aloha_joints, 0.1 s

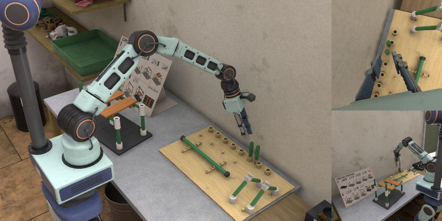R joints -7 50 -29 78 5 40 46, 668 -204 999, 20 -35 -91, -86 -51 1, 34. Torso joints 425. Base. Camera -367 -1116 2012, 47 68 -56, 82 -57 -1
[-0.128, 0.867, -0.507, 1.364, 0.091, 0.705, 0.808, 0.25, 0.425, 0.000, 0.000, 0.000]

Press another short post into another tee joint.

[-0.085, 0.910, -0.496, 1.312, 0.098, 0.695, 0.789, 0.25, 0.425, 0.000, 0.000, 0.000]
